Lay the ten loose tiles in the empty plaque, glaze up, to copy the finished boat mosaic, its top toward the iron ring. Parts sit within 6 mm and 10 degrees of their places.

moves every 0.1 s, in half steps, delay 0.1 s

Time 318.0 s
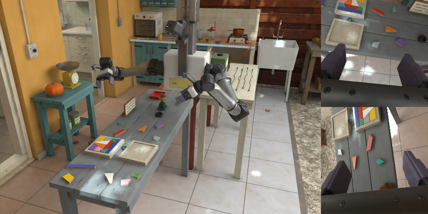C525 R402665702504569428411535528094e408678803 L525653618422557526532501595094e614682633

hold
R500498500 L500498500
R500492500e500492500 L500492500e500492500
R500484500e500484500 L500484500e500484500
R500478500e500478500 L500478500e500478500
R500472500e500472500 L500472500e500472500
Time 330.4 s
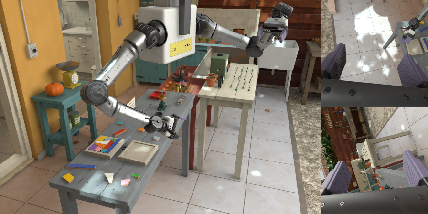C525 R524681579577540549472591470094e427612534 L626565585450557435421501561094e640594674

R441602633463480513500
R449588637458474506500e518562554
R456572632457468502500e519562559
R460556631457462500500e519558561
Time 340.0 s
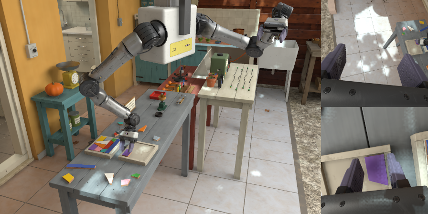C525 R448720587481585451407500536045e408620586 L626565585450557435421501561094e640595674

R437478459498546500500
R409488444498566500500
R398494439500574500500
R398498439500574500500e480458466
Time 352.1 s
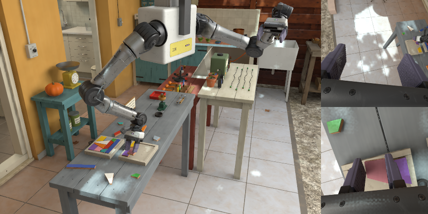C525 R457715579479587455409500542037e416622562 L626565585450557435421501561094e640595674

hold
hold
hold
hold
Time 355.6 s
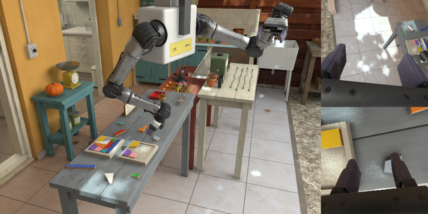C525 R483716635454586521540499592056e433637623 L626565585450557435421501561094e640595674

R514504521498522500500
R505500507
hold
R498500500
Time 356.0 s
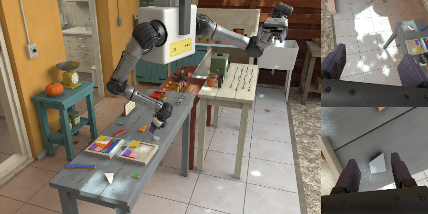C525 R487717641459586529558500581056e436635630 L626565585450557435421501561094e640595674

hold
hold
R500522500500498500500
R500544500
R500548498500498500500
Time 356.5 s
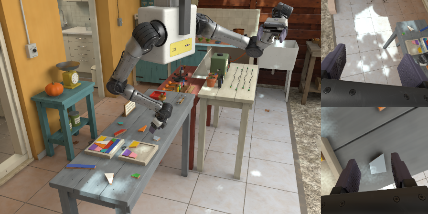C525 R486719641459586529557500582056e436636630 L626565585450557435421501561094e640595674

R500542498500498500460
R500530500500500500460
R502518500500500500460
R500508500
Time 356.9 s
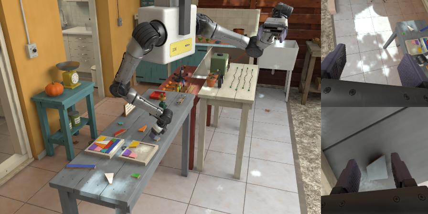C525 R487728641458586528556500583056e440639628 L626565585450557435421501561094e640595674

R500502500500500498460
R500500500500500498460
R498500500500500500490
R500500500500500500490
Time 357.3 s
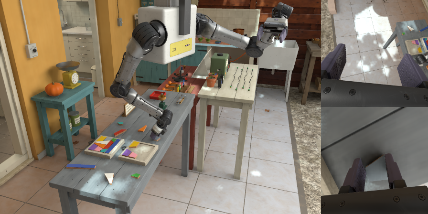C525 R487729641459587528556500583038e441639628 L626565585450557435421501561094e640595674

R500500500500500500490
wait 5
R500472500
R498446498500498500500
R493444493500488500500
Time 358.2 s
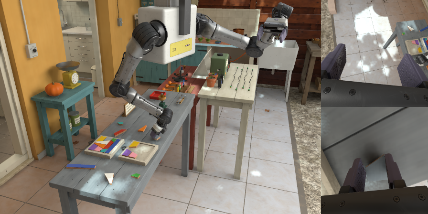C525 R487725641459587528556500583037e440639628 L626565585450557435421501561094e640595674

R487456483500472502500
R478470467500448500500
R468484453500428500500
R466492446500420500500
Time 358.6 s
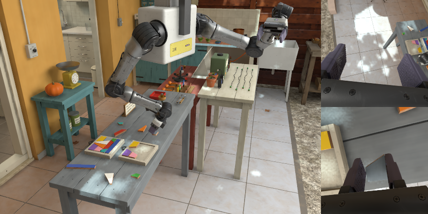C525 R483716636453587515530500595037e434637624 L626565585450557435421501561094e640595674

R470498445500418500500
R470500447500418500500
R470500445500418500500
R472500448500418500500
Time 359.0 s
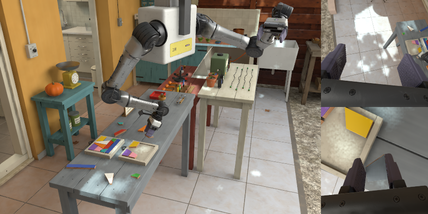C525 R476716624453587485469500595037e430639607 L626565585450557435421501561094e640595674

R475502448500418500500
R477500451500420500500
R479500453500422500500
R483500464500438500500
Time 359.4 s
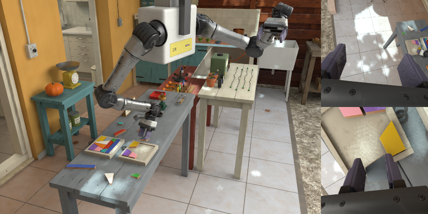C525 R471716613470587460420500559037e427638590 L626565585450557435421501561094e640595674

R489500475500458500500
R496500489500478500500
hold
hold
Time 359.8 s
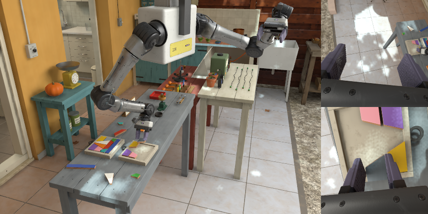C525 R468716609483587453406500535037e425636581 L626565585450557435421501561094e640595674

R500500500
hold
R500508500501500504500
R498522500505500515500
R498530500507502518500
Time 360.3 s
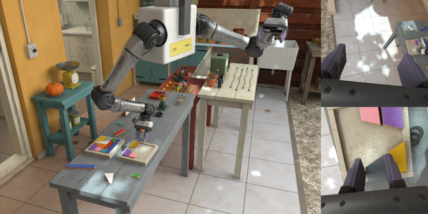C525 R468717609481587454406499535037e425637581 L626565585450557435421501561094e640595674

R500528498504502511500
R498522500503500505500
R500516500
R500510502
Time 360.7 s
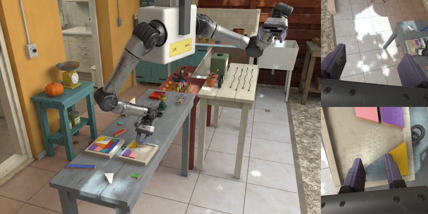C525 R468722608473586457407489535037e429639582 L626565585450557435421501561094e640595674

R499506504
R499502506500500500510
R500500502500500500506
hold
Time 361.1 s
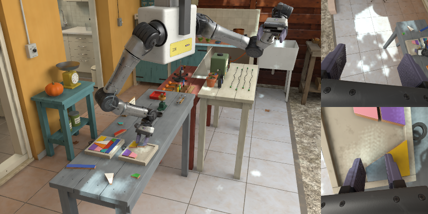C525 R468724609473586457407489535037e429640583 L626565585450557435421501561094e640595674

hold
hold
hold
hold
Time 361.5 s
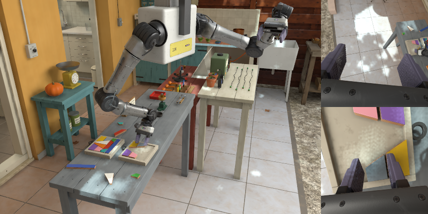C525 R468724609473586457407489535043e429640583 L626565585450557435421501561094e640595674

hold
R500482500
R499466504500502500540
R497466518498512500540
R497474538498526498540
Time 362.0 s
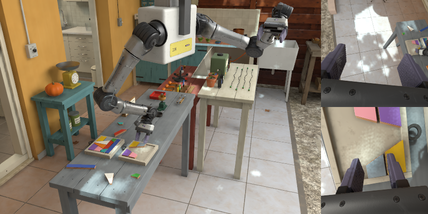C525 R468719610473586457408489537043e428639582 L626565585450557435421501561094e640595674

R496482575499548496540
R490490604497568495540
R491496620494578497540
R492498623494580497532
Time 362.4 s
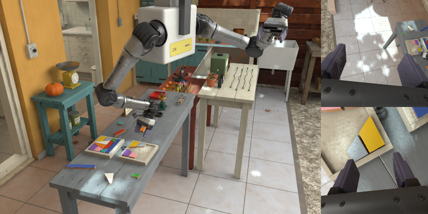C525 R466716627460587469429492570066e426638596 L626565585450557435421501561094e640595674

R494500623494580497500
R494500623494578499500e508478597
R497502622494578499500
R500504616494576499500
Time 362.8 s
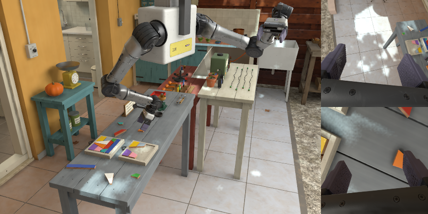C525 R465716654450586493481497598094e428634620 L626565585450557435421501561094e640595674

R500506596496562499500
R502506564498542500500
R501504529498520500500
R500500508500506500500
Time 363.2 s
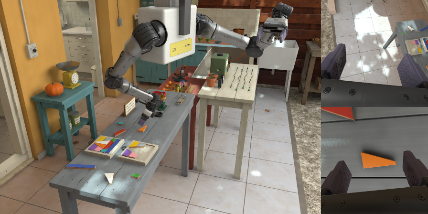C525 R466717672451586511522500598094e430629635 L626565585450557435421501561094e640595674

R500500500
hold
hold
hold
R500522500
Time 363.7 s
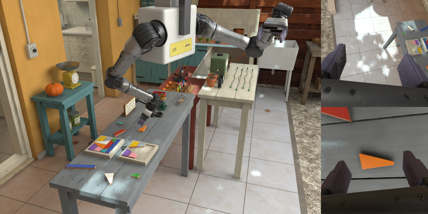C525 R465717672451586511523500597094e430629636 L626565585450557435421501561094e640595674

R500544498
R502548498500498500500
R500542498500498500460
R500530500500500498460
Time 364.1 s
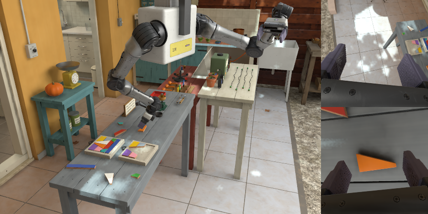C525 R466725672451586511522500598094e435632635 L626565585450557435421501561094e640595674

R502518500500500498460
R500508500500500500500
R500504500500500500460
R500500500500500500460
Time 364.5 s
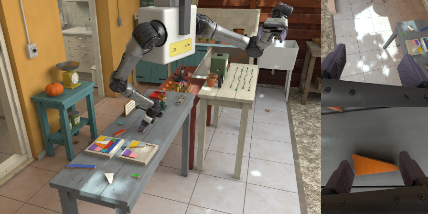C525 R466729672451587511522500598079e437634635 L626565585450557435421501561094e640595674

R500500500500500500490
R500500500500500500490
R500500500500500500490
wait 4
R500472500
R498446498500498500500
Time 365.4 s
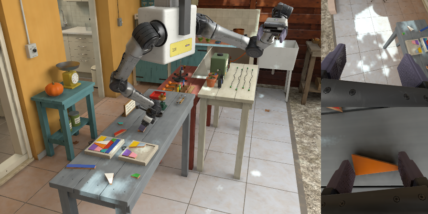C525 R466729672451587511522500598079e437634635 L626565585450557435421501561094e640595674

R495444483500490500500
R494456458500478500500
R491470423500460500500
R484484393498444502500
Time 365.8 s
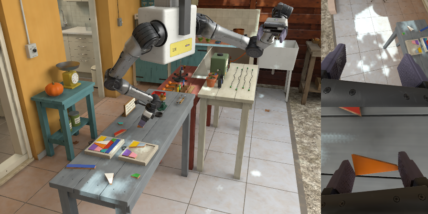C525 R465718666451587506510499599079e430630633 L626565585450557435421501561094e640595674

R484494375498436502500
R486498375500434500500
R487500377500434500500
R487502377500434500500e485508389
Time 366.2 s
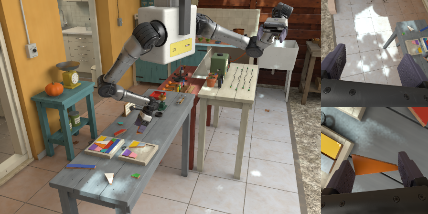C525 R461716640454587482463500593079e424633615 L626565585450557435421501561094e640595674

R489502378500434500500e486502383
R489500378500436500500
R491500380500436500500
R492500384498438500500
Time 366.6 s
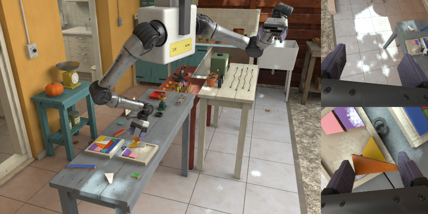C525 R459716614468587462424500564079e420633590 L626565585450557435421501561094e640595674

R495500409498450500500
R497500440500466500500
R499500473500484500500
R500500492
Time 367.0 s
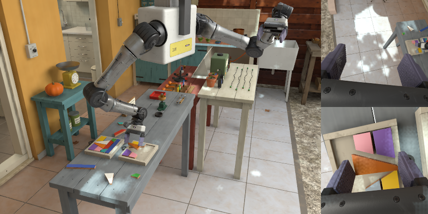C525 R458716596482587453407500536079e418629572 L626565585450557435421501561094e640595674

R500500500500500500500
hold
R500500500
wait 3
R500518500
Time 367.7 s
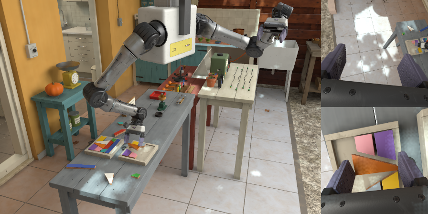C525 R458716596482587453406500535079e418628571 L626565585450557435421501561094e640595674

R500534500
R502534500
R500524502
R500516502
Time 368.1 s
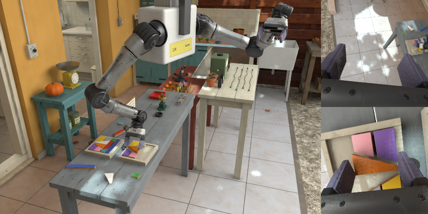C525 R458722596482587453406500535079e420631573 L626565585450557435421501561094e640595674

R500512500
R498508498
R496504497500500498510
R496502499500500500507
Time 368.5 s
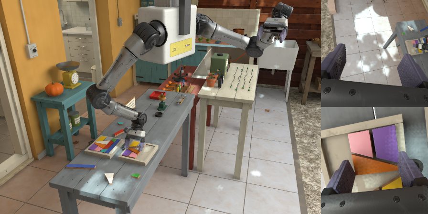C525 R458725596482587453407500535079e421632574 L626565585450557435421501561094e640595674

R496500499
hold
hold
hold
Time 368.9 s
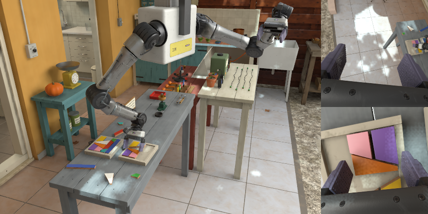C525 R457725596482587453407500536089e421632574 L626565585450557435421501561094e640595674

hold
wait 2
R500482500
R498464498500500500509
R493462482500508500500
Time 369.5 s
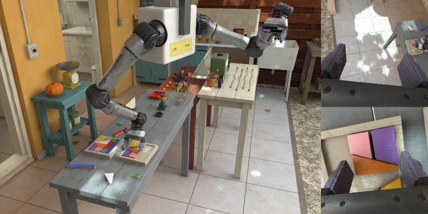C525 R457723596482587453407500536086e420631573 L626565585450557435421501561094e640595674

R483470462500522500500
R469480431500540500500
R455488406500556500500
R450494392500564500500
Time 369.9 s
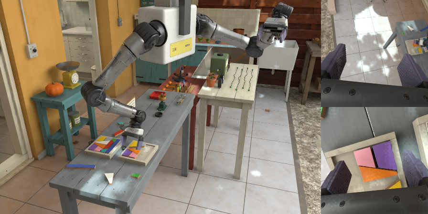C525 R453717588475587457414500550094e416625567 L626565585450557435421501561094e640595674

R450498390500564500500e491450433
R452500393500564500500
R454500393500564500500
R453502395500564500500
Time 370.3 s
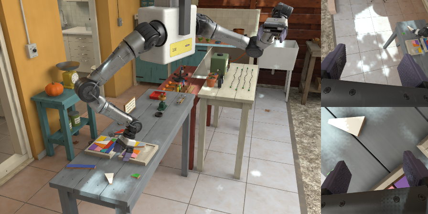C525 R442716564458587474447500585094e414614553 L626565585450557435421501561094e640595674

R456506400500562500500
R467506420500550500500
R478506447500532500500
R489504475500516500500
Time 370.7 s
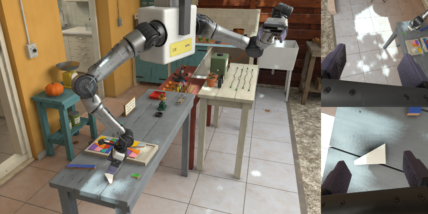C525 R433717543451587494488500599094e414606544 L626565585450557435421501561094e640595674

hold
R500500500
hold
R500500500
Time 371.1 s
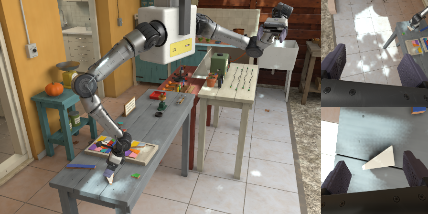C525 R432717540450587498496500600094e415606543 L626565585450557435421501561094e640595674

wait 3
R500500502
R500502502
hold
R500500500
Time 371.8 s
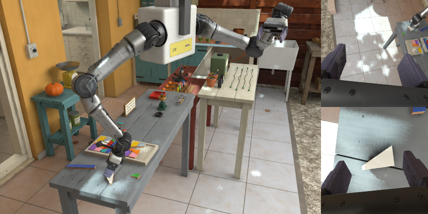C525 R431718540450587498495500600094e414606543 L626565585450557435421501561094e640595674

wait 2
R502522500
R502544500
R504550503
R502540500500500500460
